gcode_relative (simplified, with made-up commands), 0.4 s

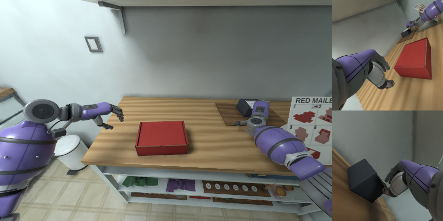R 645 -588 89, 43 -73 -53, 62 -19 77, 18, tips 15 32 124, 21 64 125, 4 66 125, -12 64 121. L 511 200 152, 22 -26 -94, -59 73 -34, 36, tips 15 -21 124, 21 -72 125, 4 -73 125, -13 -73 122. Base. Head -3 39. Camera 158 -4 500, 78 -4 -63, -5 -100 0

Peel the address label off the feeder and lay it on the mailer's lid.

T1 G91 G1 X1.0 Y0.0 Z1.7 A0.0 B0.0 C0.0 S14.8
T1 M100 (thumb) 0.0 4.9 -1.2
T1 M100 (index) 0.0 -0.6 0.0
T1 M100 (middle) -0.1 0.8 0.0
T1 M100 (ring) 0.0 -1.9 0.0
T2 G91 G1 X0.0 Y0.0 Z0.0 A0.0 B0.0 C0.0 S36.4
